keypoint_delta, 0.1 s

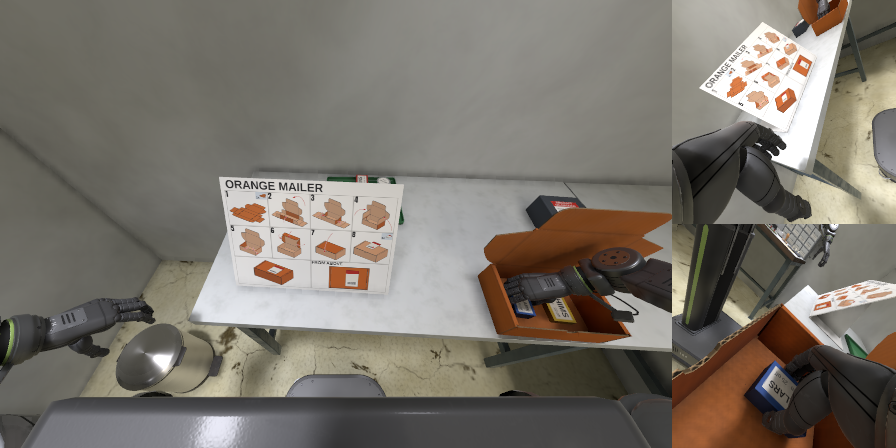R 471 580 200, 0 100 0, -100 0 8, 40, tips 13 12 105, 17 65 106, 3 65 105, -10 64 102, -23 63 92. L -396 462 99, 0 100 0, -67 0 -74, 66, tips 12 0 105, 18 -79 105, 3 -78 105, -11 -79 102, -23 -80 90. Base. Head 0 52. Camera 1450, 0 78 62, 100 0 0

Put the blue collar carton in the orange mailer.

R500500500495499501504499500t500499500i500500500l500500500 L500500500500500500500500500t500500500i500500500r500500500l500500500 B500500500
